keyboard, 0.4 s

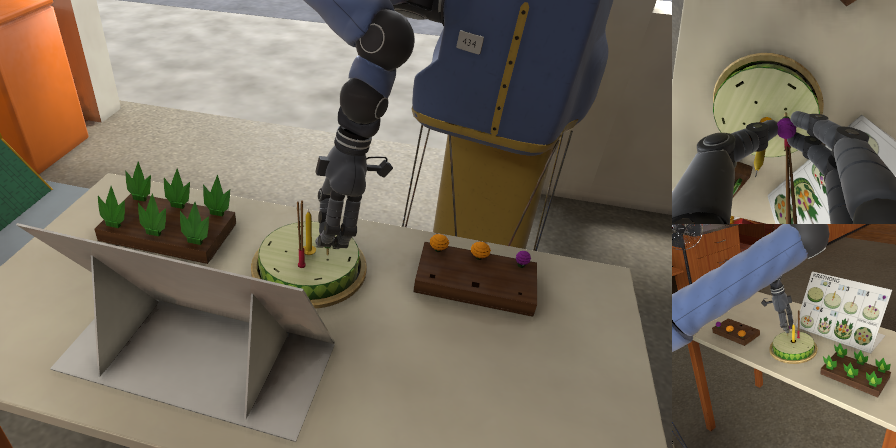R -2 637 817, -20 98 -7, 23 -2 -97, 12, tips 0 -18 176, 15 18 178, -15 16 178. Base. Camera 1542, 1 60 80, 100 -2 0

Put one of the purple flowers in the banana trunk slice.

> f11 j1 x12
